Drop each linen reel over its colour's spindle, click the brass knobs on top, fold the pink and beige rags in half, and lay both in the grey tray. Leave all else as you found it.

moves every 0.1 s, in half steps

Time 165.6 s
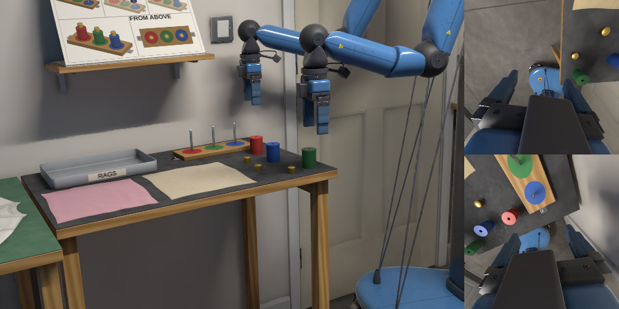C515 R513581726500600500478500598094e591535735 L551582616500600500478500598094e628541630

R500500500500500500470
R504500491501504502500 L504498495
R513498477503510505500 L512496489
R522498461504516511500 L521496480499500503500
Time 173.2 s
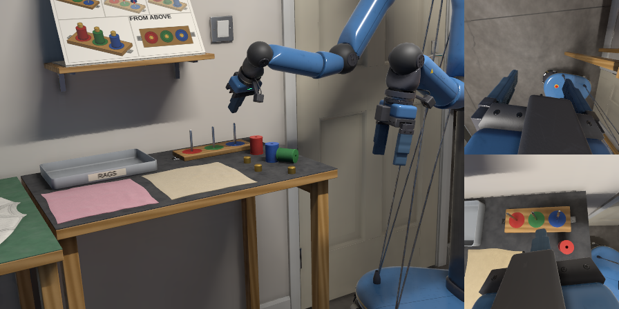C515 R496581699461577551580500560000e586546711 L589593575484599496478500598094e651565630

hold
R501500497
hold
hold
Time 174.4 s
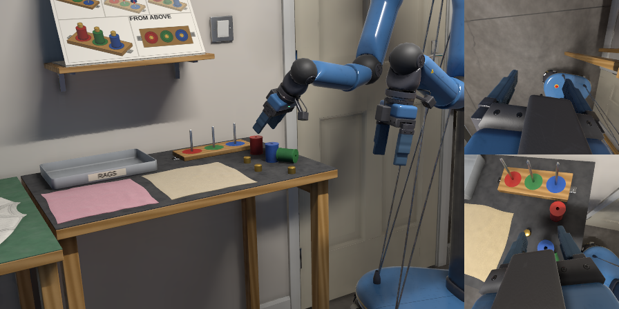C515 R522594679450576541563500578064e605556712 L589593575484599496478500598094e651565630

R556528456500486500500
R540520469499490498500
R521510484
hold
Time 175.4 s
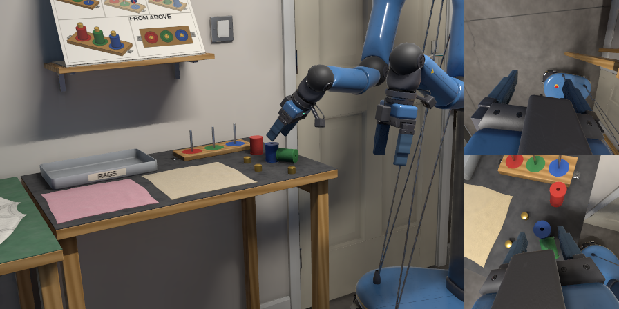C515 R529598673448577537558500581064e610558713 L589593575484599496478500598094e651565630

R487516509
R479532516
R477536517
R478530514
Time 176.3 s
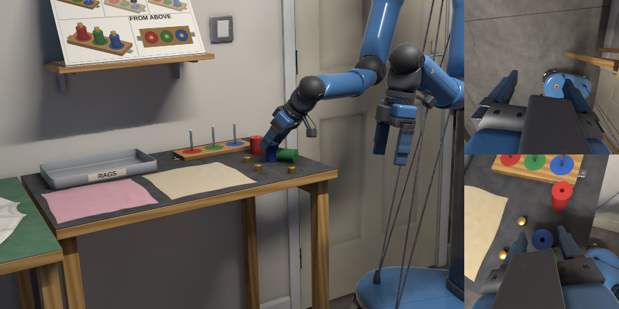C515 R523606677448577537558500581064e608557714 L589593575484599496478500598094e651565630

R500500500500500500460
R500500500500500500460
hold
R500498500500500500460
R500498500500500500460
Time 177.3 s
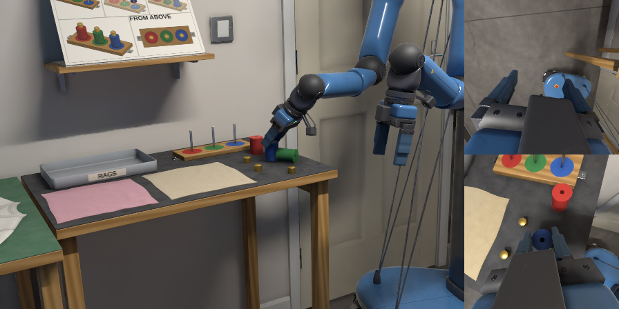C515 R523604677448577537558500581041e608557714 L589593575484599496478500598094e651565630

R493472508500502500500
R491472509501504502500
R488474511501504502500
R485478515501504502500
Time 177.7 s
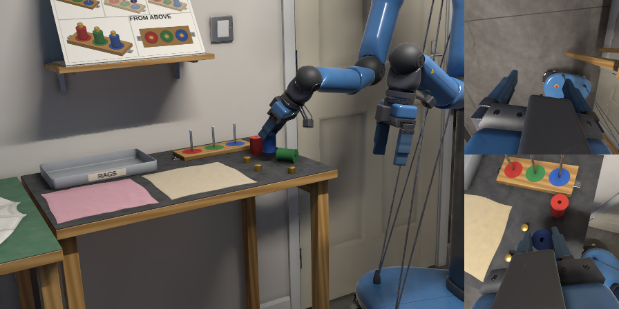C515 R521598679448576539560500580041e607557714 L589593575484599496478500598094e651565630

R484478520500506500500
R478474530500508500500
R469466544500512500500
R461462562500518500500
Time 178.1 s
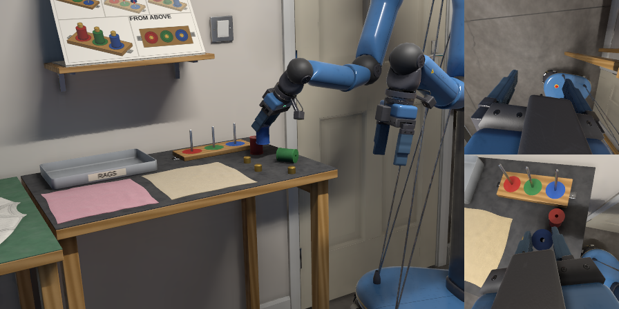C515 R517593685450576541564500577041e604556714 L589593575484599496478500598094e651565630

R457462576500522500500
R453464585500524500500
R451466586503524501500
R451472586503524501500
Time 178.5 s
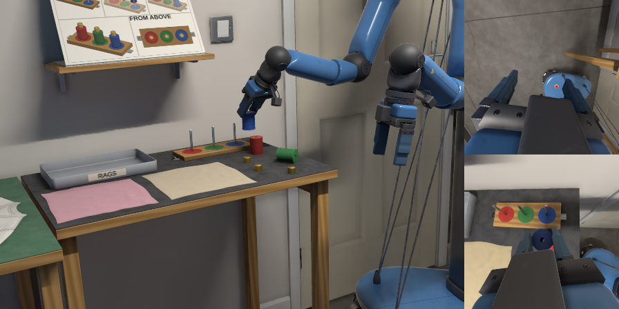C515 R506584704459576550577500564041e596554717 L589593575484599496478500598094e651565630

R451476586500524500500
R458486578500522500500
R469498560500518500500
R482502537500512500500
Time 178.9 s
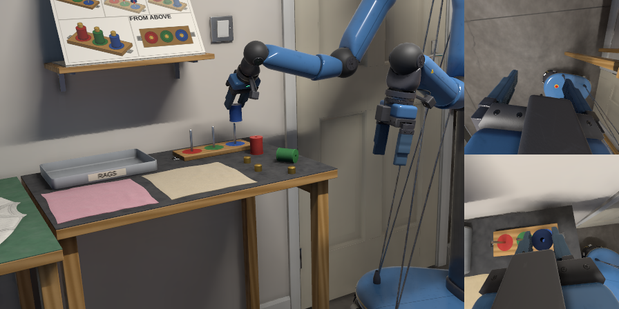C515 R496582721468576556587500550041e587550720 L589593575484599496478500598094e651565630

R493500516
R499498503
hold
hold
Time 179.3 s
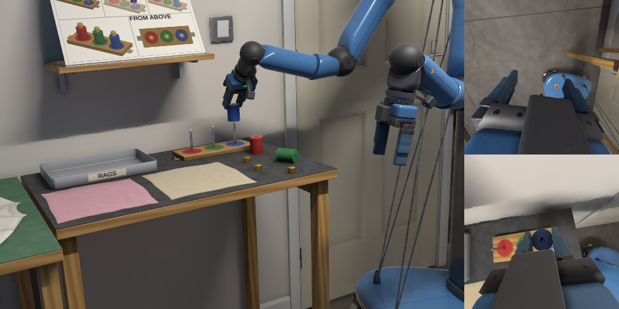C515 R496582723469576557588500548041e586550720 L589593575484599496478500598094e651565630

hold
hold
R500508500
R502518499
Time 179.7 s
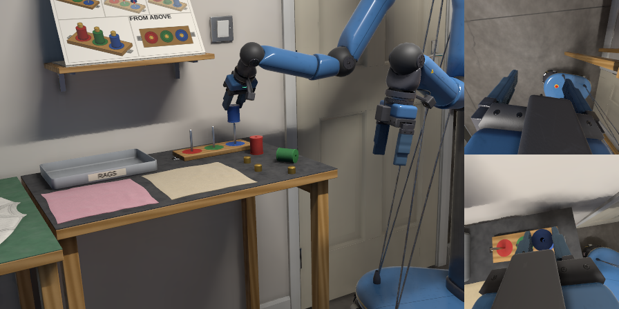C515 R495583723469576557588500548041e586550721 L589593575484599496478500598094e651565630

R502524499
R500528500
R500534500
R500542500
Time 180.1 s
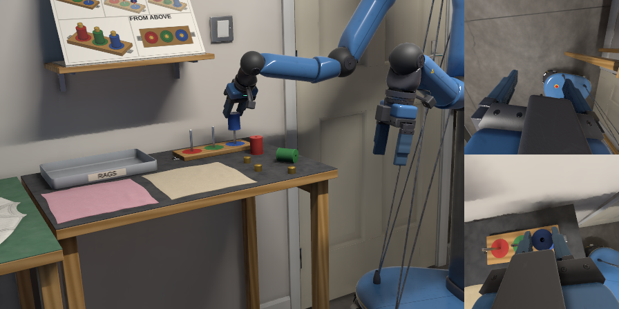C515 R496590723469576557588500548041e587550721 L589593575484599496478500598094e651565630

R500544500498500501500
R502544499
R502540499
R502534499
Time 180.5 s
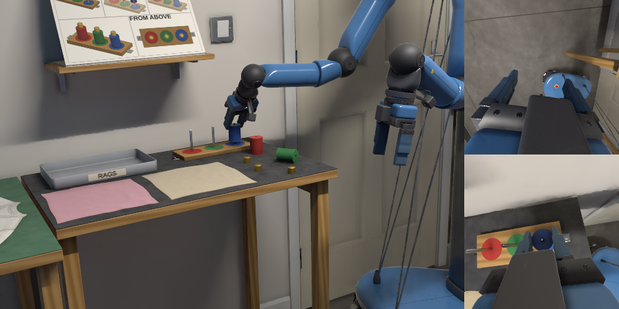C515 R496599723469577556588500548041e587550721 L589593575484599496478500598094e651565630

R500518500
hold
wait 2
R500500500500500500523
hold
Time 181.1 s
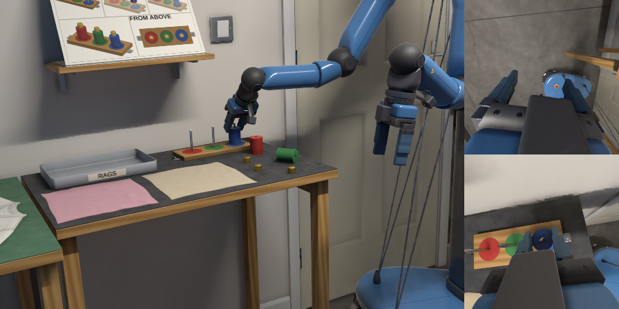C515 R495602723469577556588500548041e587550721 L589593575484599496478500598094e651565630

hold
hold
hold
hold
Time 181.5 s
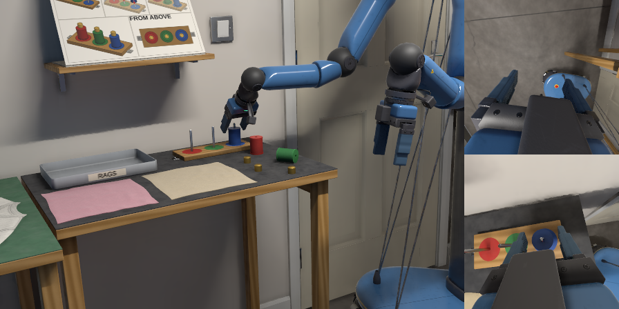C515 R495602723469577556588500548064e587550721 L589593575484599496478500598094e651565630

R504496498
R514476479
R525458459
R541464441503502501500
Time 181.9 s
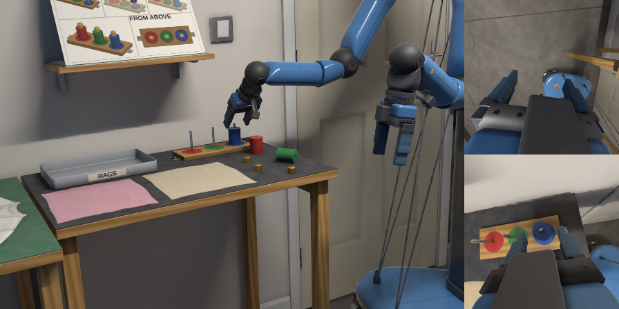C515 R499596717469577556588501548064e589551719 L589593575484599496478500598094e651565630

R555478429506502503500
R562498422509500504500
R564514426508500502500
R556518440508500502500
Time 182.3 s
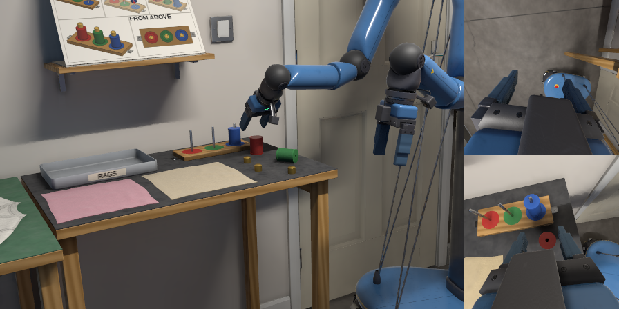C515 R513596700467572561588500548064e596552713 L589593575484599496478500598094e651565630

R539514456
R521508477503500501500
hold
hold
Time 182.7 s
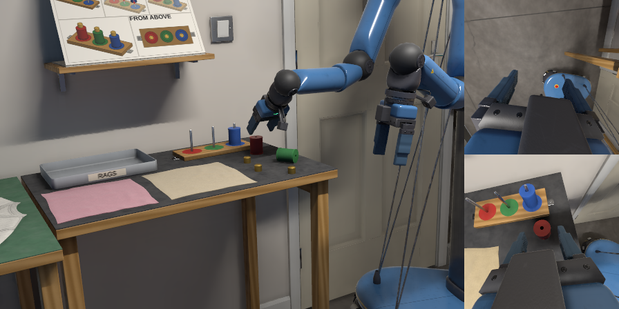C515 R517598696466570562588500548064e598553710 L589593575484599496478500598094e651565630

hold
hold
hold
R492516514
R484534529
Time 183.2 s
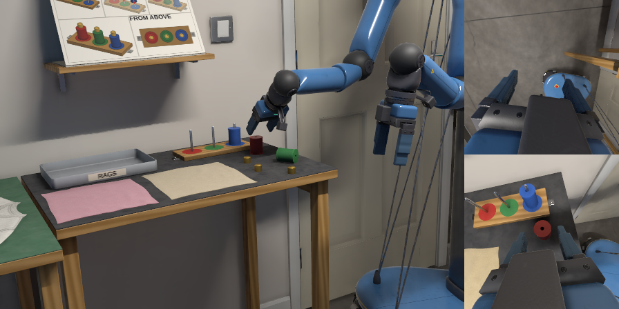C515 R516599697466571562588500548064e597552711 L589593575484599496478500598094e651565630

R483538535
R486530528498500501500
R493516516
R497504504
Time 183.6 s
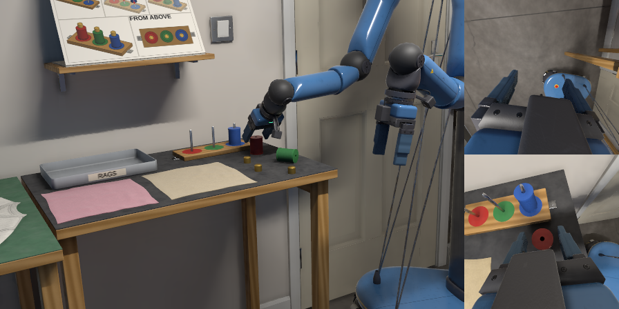C515 R513606703466571562588500548064e597553713 L589593575484599496478500598094e651565630

hold
hold
R500500500500500500460
R500500500500500500460
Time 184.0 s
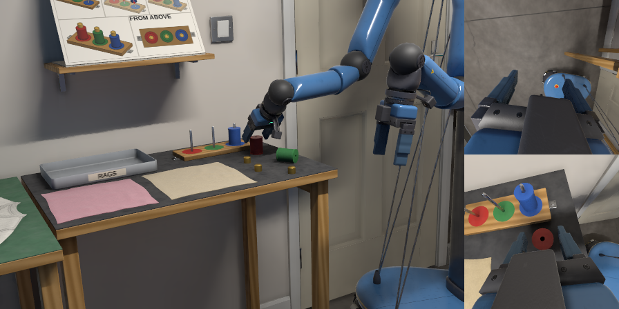C515 R513606703466571562588500548064e597553713 L589593575484599496478500598094e651565630

R500498500500500500460
hold
R500500500500500500460
R500500500500500500490
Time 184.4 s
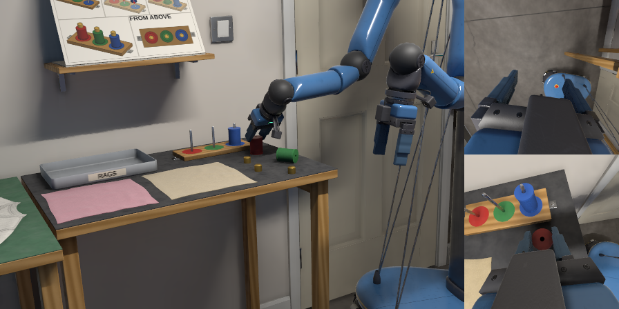C515 R513606703466571562588500548041e597553713 L589593575484599496478500598094e651565630

R500496500500500500490
R491472500500496500490
R479446500500490500500
R460440502500482500500
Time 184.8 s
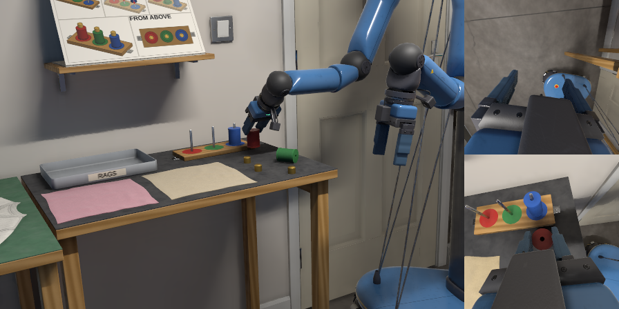C515 R510598702463571560585500553041e597553714 L589593575484599496478500598094e651565630

R439448501500472500500
R428458501501468502500
R425466500501466502500
R427472499500466500500
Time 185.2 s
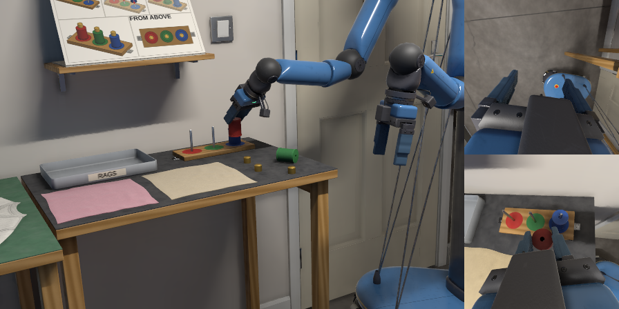C515 R494589703449571549570500572041e592551715 L589593575484599496478500598094e651565630

R428472498500466500500
R431474499501466502500
R431476499499466503500
R431476499498468501500
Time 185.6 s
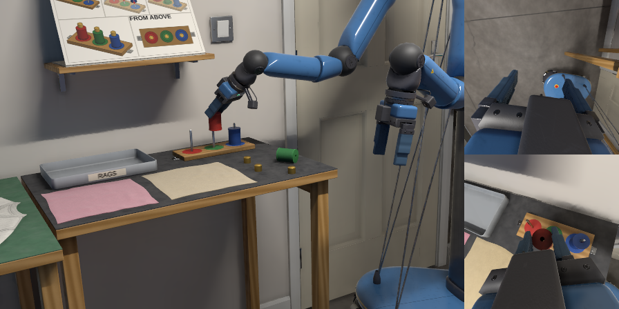C515 R480584702439570537552500585041e587549717 L589593575484599496478500598094e651565630

R431480499500468500500
R430486497500466500500
R435492497500468500500
R448498497500472500500
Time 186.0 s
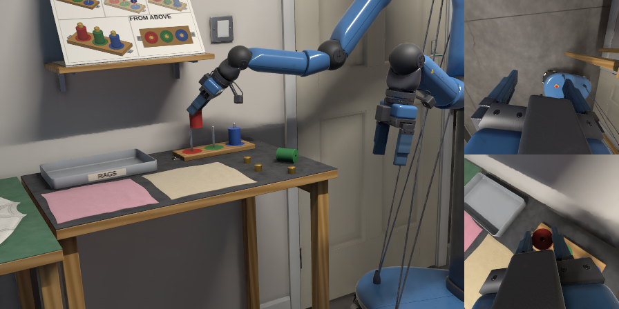C515 R463581702432571519527500596041e579544719 L589593575484599496478500598094e651565630

R463502500498480501500
R482502501498490501500
hold
hold
hold
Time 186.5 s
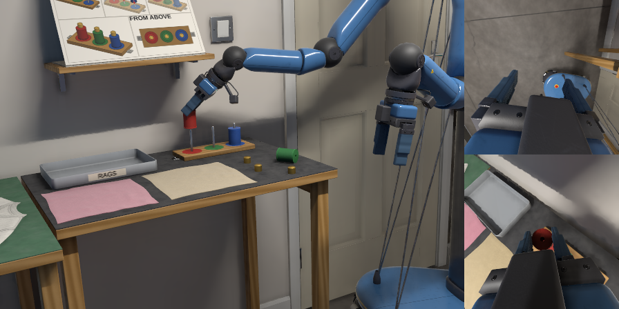C515 R459582702430570514520500598041e576542720 L589593575484599496478500598094e651565630

hold
hold
R499508498
R499518498
R500524500500498500500
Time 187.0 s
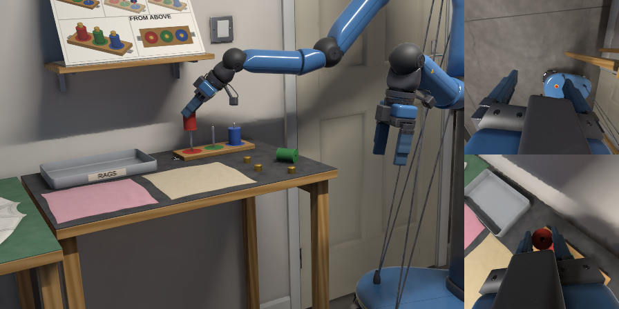C515 R459584702431571514520500598041e575541720 L589593575484599496478500598094e651565630

R500528500
R500534500
R500540500
R500542500
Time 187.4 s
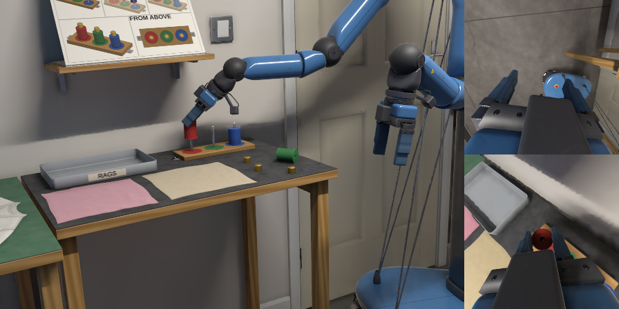C515 R459592702430571514520500598041e575541720 L589593575484599496478500598094e651565630

R500542500
R500540500
R500534500
R500518500
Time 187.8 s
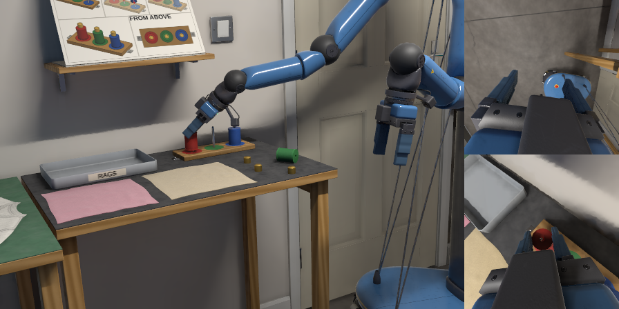C515 R459601702430571514520500598041e573539719 L589593575484599496478500598094e651565630

R500504500
hold
hold
hold
R500500500500500500523
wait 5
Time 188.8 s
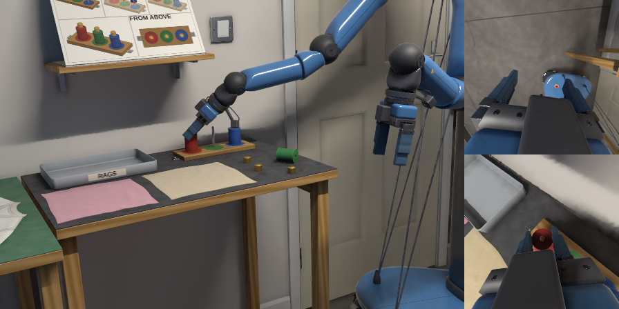C515 R459601702431571514520500598041e573539719 L589593575484599496478500598094e651565630

hold
hold
hold
hold
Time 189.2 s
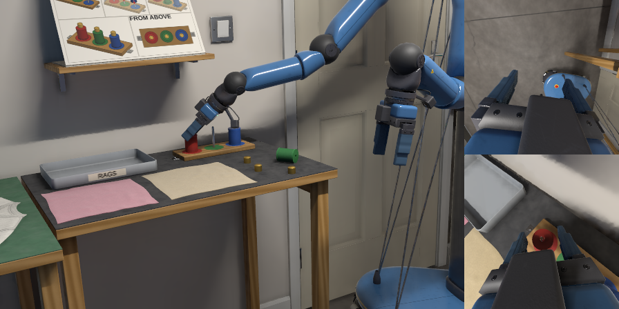C515 R459601702430571514520500598064e573539719 L589593575484599496478500598094e651565630

R506496499
R524482494500502496500
R546468488497502490500
R563472481492504482500
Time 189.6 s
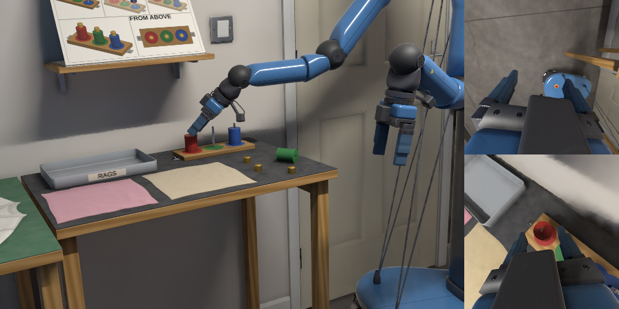C515 R464598700433573513520501598064e578544720 L589593575484599496478500598094e651565630

R568482479490506474500
R563494477488506470500
R558504477489506467500
R553508480488508466500
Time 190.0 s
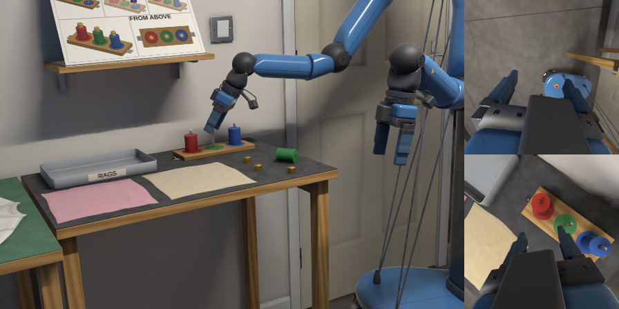C515 R480596695454588509526504597064e581546720 L589593575484599496478500598094e651565630

R550508479486508467500
R551510481486506467500
R551510481489506467500
R551508481489508467500
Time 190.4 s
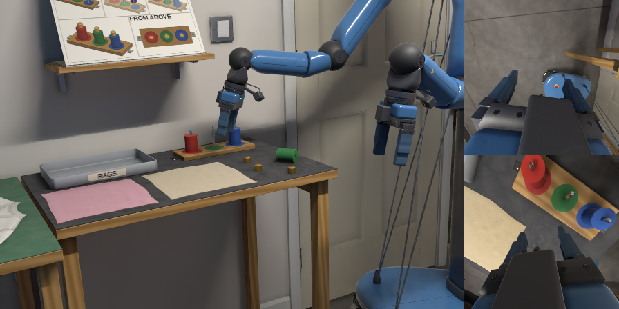C515 R491598690477597502532506594064e579544719 L589593575484599496478500598094e651565630

R550508479488508466500
R550510479488506466500
R548508480487506468500
R549506482487508468500
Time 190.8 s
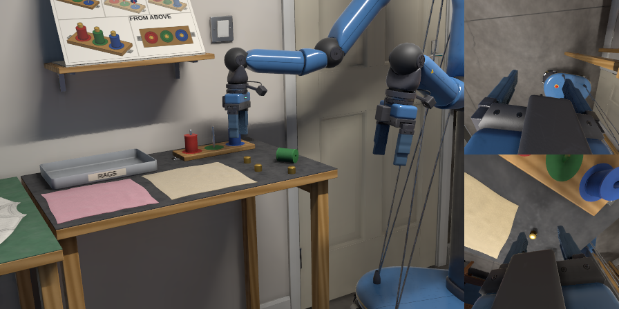C515 R502600686501600493539506592064e576542719 L589593575484599496478500598094e651565630

R551506481486506467500
R550506479486506467500
R548504480489508467500
R547504481489508467500
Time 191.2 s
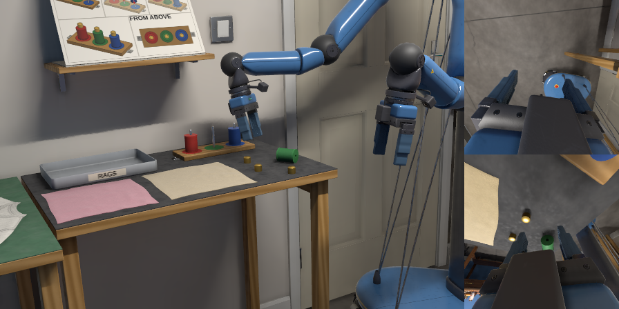C515 R513601681525595483545504589064e573539719 L589593575484599496478500598094e651565630

R546504479487506468500
R546504479487506468500
R547502481488506470500
R537500484491504475500
